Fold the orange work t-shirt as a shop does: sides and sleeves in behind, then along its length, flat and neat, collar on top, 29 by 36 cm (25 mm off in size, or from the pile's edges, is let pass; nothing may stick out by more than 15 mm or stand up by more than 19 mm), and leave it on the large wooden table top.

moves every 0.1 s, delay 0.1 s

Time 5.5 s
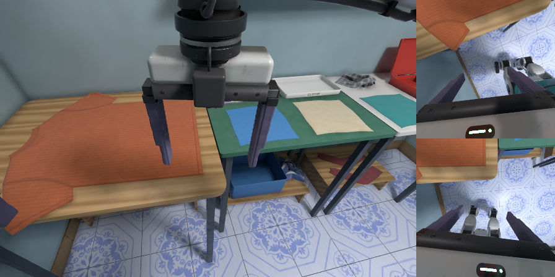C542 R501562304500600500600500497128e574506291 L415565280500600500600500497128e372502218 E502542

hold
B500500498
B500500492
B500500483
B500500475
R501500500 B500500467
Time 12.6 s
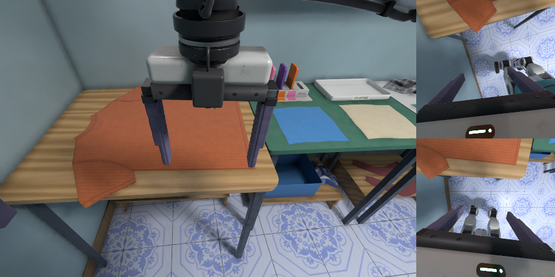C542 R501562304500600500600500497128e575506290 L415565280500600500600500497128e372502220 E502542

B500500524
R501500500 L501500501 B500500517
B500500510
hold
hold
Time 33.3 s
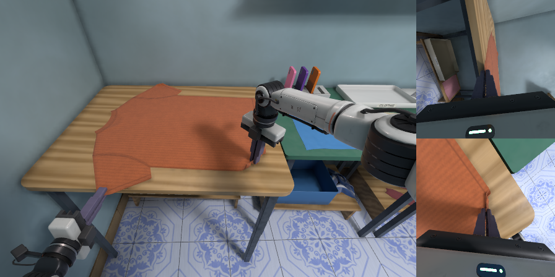C542 R541632366501600501566500425004e569549298 L418633335502520598500402520004e417605195 E502542

hold
R499504500
hold
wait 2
R499503500499500501500 L500500500498500501500
R499502500 L500499500495500501500e496499500
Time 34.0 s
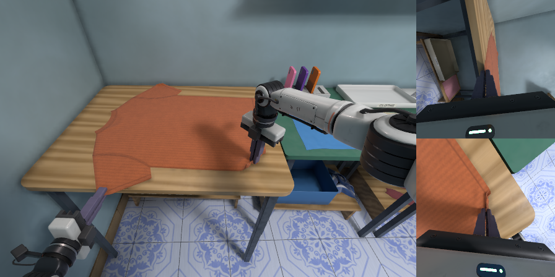C542 R541632367500600501566500425004e569549299 L418633335502521598500402521004e417605195 E502542

R499501499 L500498500494500500500
L500497501494500500495
R500500499 L500497501493500500500
R501499499 L500497500492500500500
R501498500 L500497500491500501500
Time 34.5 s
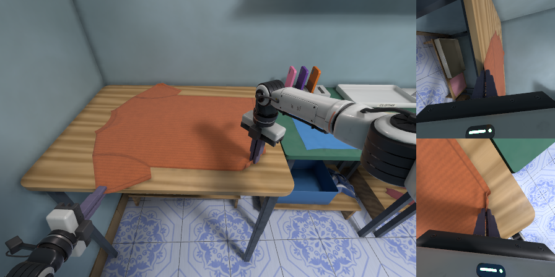C542 R541632366500600500567500425004e569548298 L418631335502532595501405532003e414605196 E502542

R500498500 L500497500490500501500
R500498499 L500497500489500500500
R501498499 L500498499488500500500
R501498499 L500497498488500501500
R499498498 L500498498488500500500
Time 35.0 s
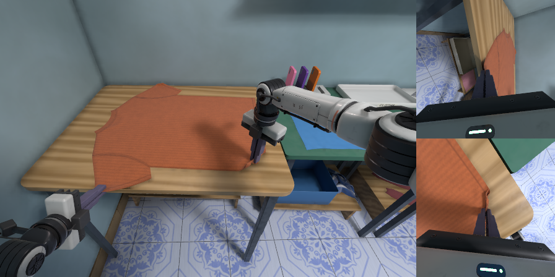C542 R541631366500600500566500425004e570548298 L418630334502551586501414551003e410605201 E502542

R499497498 L500498497488500500500
R500497497 L501498497488500501500
R501498497 L501498497488500501500
R501498497 L500497496489500500500
R500498496499499500500 L500498495489500500500
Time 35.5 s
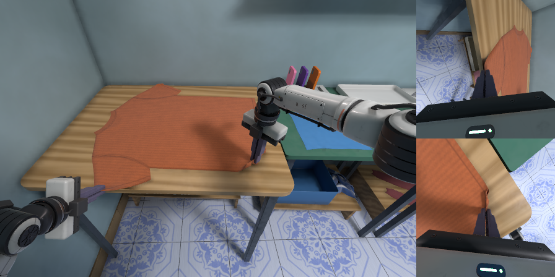C542 R541630364500600500566500425004e572547298 L419628333501568573502427568003e404605212 E502542

R500498495 L501498495489500500500
R501499495 L501498495490500500500
R501500494 L501498494491500501500
R501500494 L501499494491500501500
R500500495 L501499494492500500500
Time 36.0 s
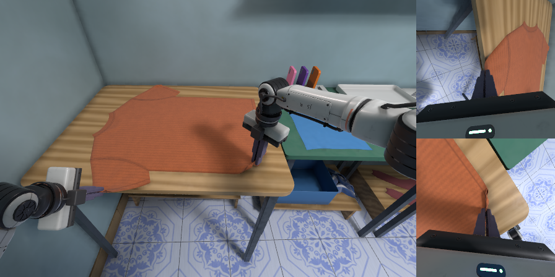C542 R541629361500600499567500426004e577545297 L419627330501582558502442582003e400604225 E502542

R501500495 L500499495493500500500
R501500495 L500498495493500500500
R500500495 L501498495494500500500
R500500496 L501499495495500500500
R501499497 L500500496496500500500
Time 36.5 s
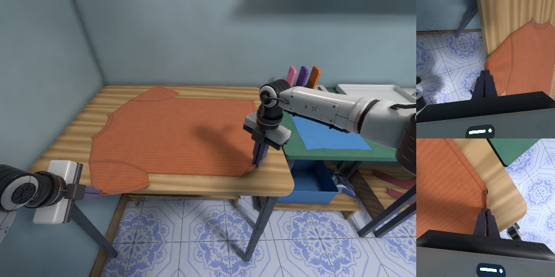C542 R542629359500600499567500426004e580545297 L420626327501588548502452588003e399603231 E502542

R501499497 L500500497
R500500498 L501500498499500500500
hold
hold
hold
R501498498 L500499498498500500500
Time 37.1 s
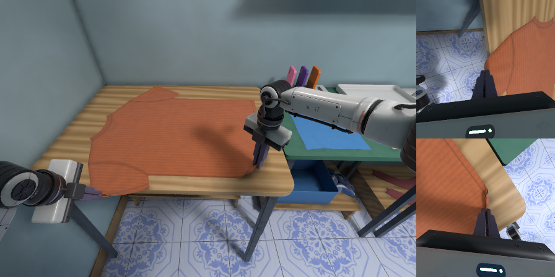C542 R542629358500600499567500426004e581545297 L420626326501589546502454589003e399603232 E502542

R501497496501499500500 L500498495496500500500
R502497494 L501498493494500500500
R501499492 L501498492494500501500e495495509
R501500491 L501499491494500501500e492493508
R501501490 L502499489493500500500e492493507
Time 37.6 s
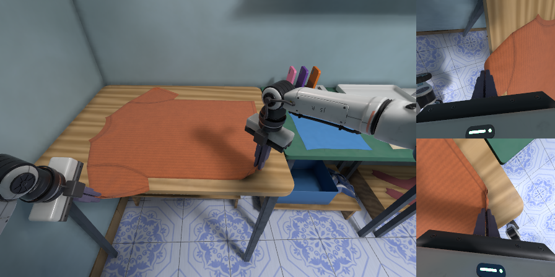C542 R542628355500600500568500426004e586543295 L420625323500592539502461592003e397601236 E502542

R501500489 L502498487493500500500e492493507
R502500487 L501498487493500500500e491492506
R502500486499499500500 L502498485493500500500e491493505
R502500486 L502498485493500500500e491493504
R502500486 L502498485494500500500e489491502
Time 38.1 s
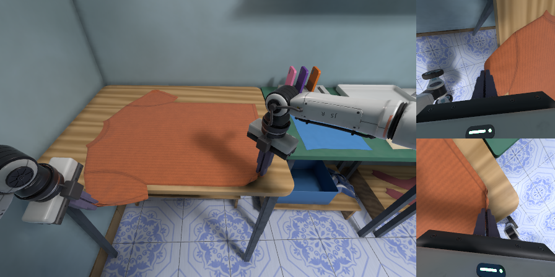C542 R543628349500600500568500427004e591542294 L421625316500596528502472596003e393598239 E502542

R502500486 L502498484494500500500e487489500
R502500485 L502499484495500500500e485487498
R502500485500499500500 L503499484496500500500e485486497
R502500486 L503499484496500500500e484486496
R501500486 L502499484496500500500e485486496
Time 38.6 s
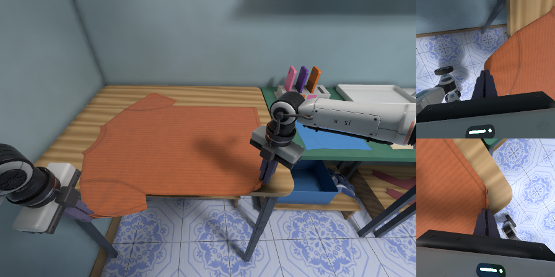C542 R544628341500600500569500427004e597541291 L422624308500598519502481598003e386591238 E502542

R501500486 L502499485e488488495
R502500487 L502498486498500499500e491490495
R502500489 L502499488498501499500e492491495
R501500490499499500500 L502499489498501500500e492491496
R501500491 L501499490e492491497
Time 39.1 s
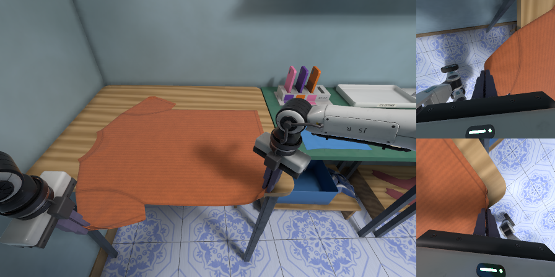C542 R545628334500600500569500427004e601540288 L424623300501599515502485599003e380585236 E502542

R502500492 L501499491e492491496
R501500493 L501500493e493490497
R500500495 L501500495e494491498
L500500497e497494499
hold
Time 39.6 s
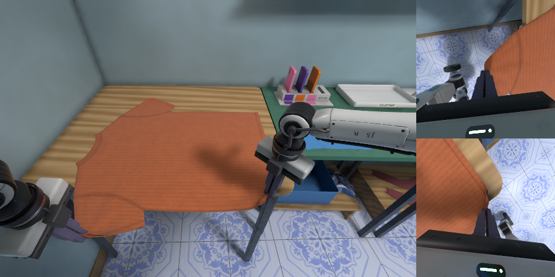C542 R546628330500600500569500428004e604540287 L424623296500599514503486599003e376579234 E502542

hold
hold
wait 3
R500500500501500500500
hold
hold
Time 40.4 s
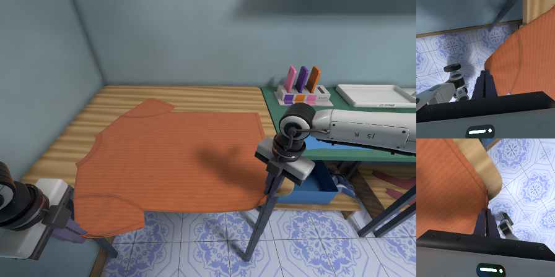C542 R546628330500600500569501428004e604540287 L424623295500599514503486599003e376579233 E502542

hold
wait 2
R500499500500501500500 L500497500500499500500e498496503
R500498500500503501500 L500495501e496492504
R500497501500504502500 L500492502e495490505
R500496502500504502500 L500491502e495490506
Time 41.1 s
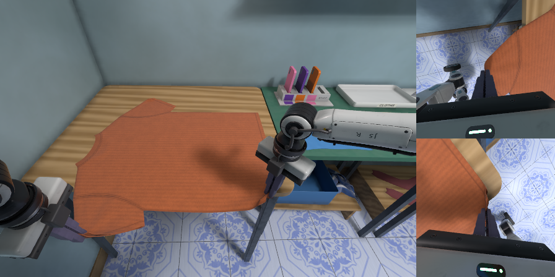C542 R546627330498600501567502425004e605540286 L424621296500599514502486599003e374576235 E502542

R501496502500505502500 L500490503501500500500e495490506
R501496502500506503500 L500488504e495489506
R500495503500507504500 L500486505e495487509
R500495503500507504500 L500485505e493484509
R500495504499508504500 L500485506501500500500e494483509
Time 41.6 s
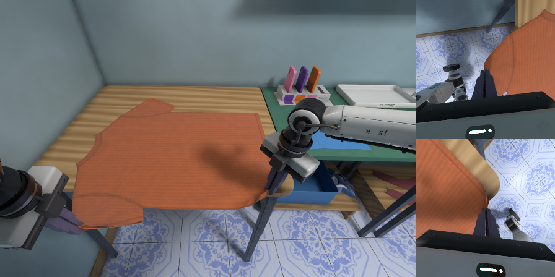C542 R546625332492600501557505418004e607540284 L424614298500599515502485599003e371569239 E502542

R500495505499508504500 L500484508e494485508
R500495505499509505500 L500484509501500499500e497486509
R500495505499509505500 L500483510501500499500e498486510
R500495505499509505500 L500483510502500500500e499490510
R500495506499509505500 L500484511e501495511
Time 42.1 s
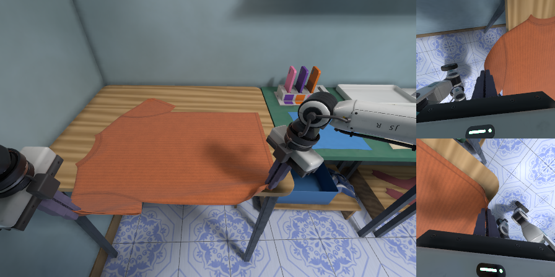C542 R546622334484599501544508411004e609540283 L424605302501598518502482598003e370563243 E502542

R501496507499510505500 L500484512501500500500e503496513
R500496507498510505500 L500485514501500500500e502493513
R500497506498509505500 L500486514502500500500e502491512
R500497506498509505500 L500486514e502492511
R501497506498508505500 L500487514e501493510
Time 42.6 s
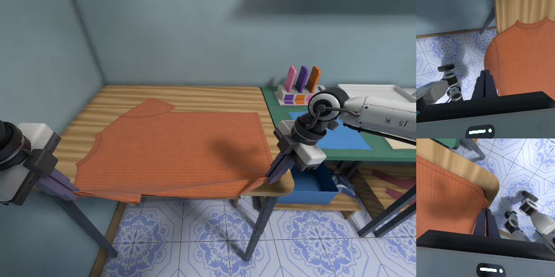C542 R546620338475597501527508404004e611541281 L424597309500598520502480598003e370559250 E502542

R501498507498508504500 L500489514501500500500e502493510
R500499507498508504500 L500490513502500500500e503495509
R500499506498507504500 L500491513e502496508
R501499505498507504500 L500492512501500500500e502495508
R500499504499506503500 L500493511501500500500e502496507
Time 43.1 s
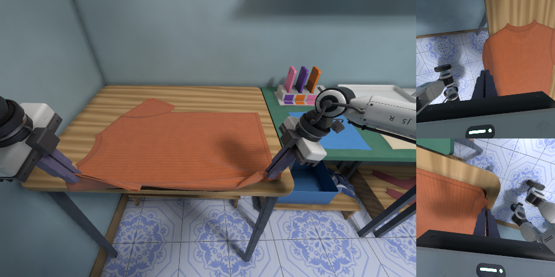C542 R546619341467595501512505401004e612542281 L424592317501597522502478597003e372556256 E502542

R500499504499505503500 L500494509e502497506
R500499504498504503500 L500495509501500500500
R500500503498504502500 L500496508
R500501502499503501500 L500497506501500500500e501497503
Le500496501
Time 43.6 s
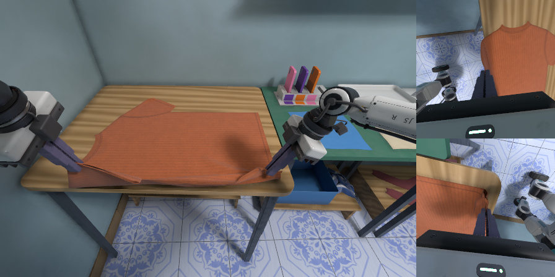C542 R546619343463593501504503400004e612543280 L424589322501597523502477597003e373554259 E502542

hold
R500500500
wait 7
R500500499 B501500501
R500500497 B503500501
R500500495 L500500501 B504500500
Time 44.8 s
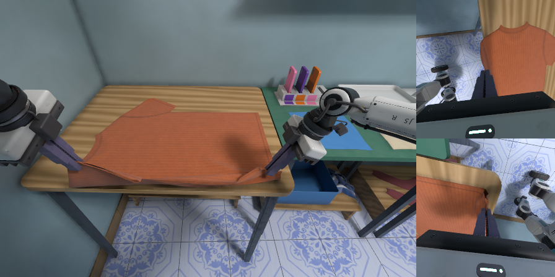C542 R546619343463593501503503400004e612544280 L424588322501597524502476597003e373554259 E502542

R500500495 B506500499
R501500494 B507500500
R501500492 B508500500
R500500491 B509500500
R499500490 B510500500
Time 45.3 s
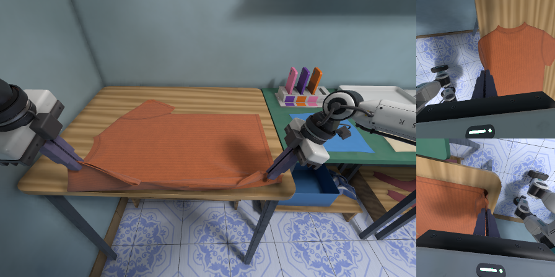C542 R546619339463593501503503400004e614543278 L424588322501597524502476597003e373554259 E502542

R499500489 B511500500
R500500488 B512500500
R500500487 B513500500
R500500486 B514500500
R499500486 B514500500
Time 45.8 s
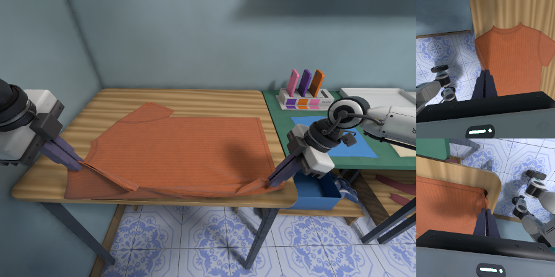C542 R546619332463593502503503400004e618543274 L424588322501597524502476597003e373554259 E502542

R499500485 B515500500
R499500484 B516500500
R500500484 B516500500
R500500484 B516500500
R499500483 B516500500
